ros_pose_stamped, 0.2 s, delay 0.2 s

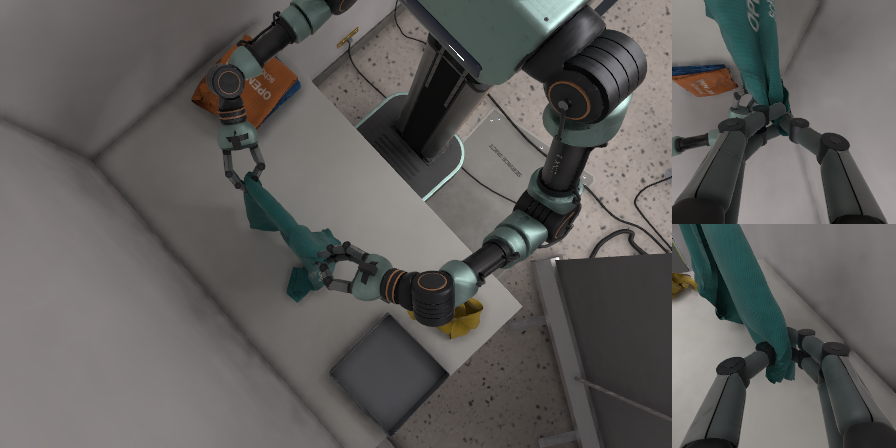R 529 -112 231, 47 71 -52, 87 -48 12, 0, tips 0 -7 147, 12 6 147, -12 6 148. L 518 149 398, 40 -72 -57, 91 27 31, 0, tips 0 3 145, 12 -6 148, -12 -7 145. Base. Camera 518 179 1322, -7 -8 -99, -74 67 0
right_pose: {position: {x: 0.5293, y: -0.1118, z: 0.2311}, orientation: {x: -0.736, y: -0.468, z: -0.446, w: 0.201}}
right_gripper: {position: 0.0000}
right_thumb: {thumb_x: 0.0000, thumb_y: -0.0073, thumb_z: 0.1467}
right_index: {index_x: 0.0115, index_y: 0.0060, index_z: 0.1475}
right_middle: {middle_x: -0.0115, middle_y: 0.0057, middle_z: 0.1476}
left_pose: {position: {x: 0.5182, y: 0.1493, z: 0.3984}, orientation: {x: 0.584, y: 0.664, z: -0.155, w: 0.440}}
left_gripper: {position: 0.0000}
left_thumb: {thumb_x: 0.0000, thumb_y: 0.0028, thumb_z: 0.1446}
left_index: {index_x: 0.0115, index_y: -0.0064, index_z: 0.1476}
left_middle: {middle_x: -0.0115, middle_y: -0.0073, middle_z: 0.1448}
base: {forward: 0.0000, left: 0.0000, turn_left: 0.000}

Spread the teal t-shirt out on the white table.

right_pose: {position: {x: 0.5272, y: -0.1124, z: 0.2321}, orientation: {x: -0.736, y: -0.468, z: -0.446, w: 0.201}}
right_thumb: {thumb_x: 0.0000, thumb_y: 0.0249, thumb_z: 0.1261}
right_index: {index_x: 0.0115, index_y: -0.0172, index_z: 0.1345}
right_middle: {middle_x: -0.0115, middle_y: -0.0190, middle_z: 0.1332}
left_pose: {position: {x: 0.5170, y: 0.1497, z: 0.3988}, orientation: {x: 0.584, y: 0.665, z: -0.155, w: 0.439}}
left_thumb: {thumb_x: 0.0000, thumb_y: -0.0239, thumb_z: 0.1261}
left_index: {index_x: 0.0115, index_y: 0.0196, index_z: 0.1332}
left_middle: {middle_x: -0.0115, middle_y: 0.0119, middle_z: 0.1353}
base: {forward: 0.0002, left: -0.0001, turn_left: 0.000}
